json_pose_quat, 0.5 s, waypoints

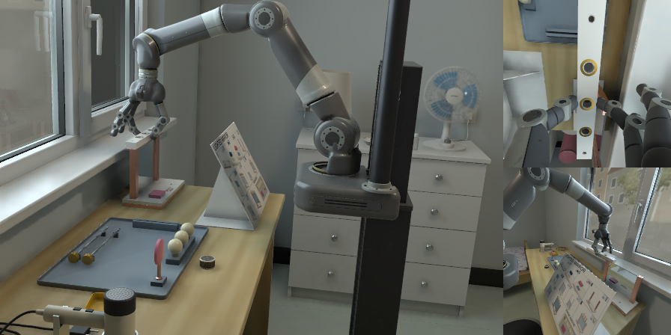R 669 -111 268, 4 0 -100, 100 -1 4, 27, tips 0 -27 175, 30 94 176, 0 24 177, -30 94 176. Base. Camera 86 1724 653, 12 -96 -25, -99 -14 5
{"arm": {"position": [0.669, -0.111, 0.268], "rotation": [0.012, 0.709, 0.705, 0.014], "gripper": 0.027, "thumb": [0.000, -0.027, 0.175], "index": [0.030, 0.094, 0.176], "middle": [0.000, 0.024, 0.177], "ring": [-0.030, 0.094, 0.176]}, "base": [0.000, 0.000, 0.000]}

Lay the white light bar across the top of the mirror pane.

{"arm": {"position": [0.691, -0.247, 0.268], "rotation": [0.015, 0.709, 0.705, 0.013], "gripper": 0.012, "thumb": [0.000, -0.002, 0.165], "index": [0.030, 0.094, 0.177], "middle": [0.000, -0.014, 0.159]}}
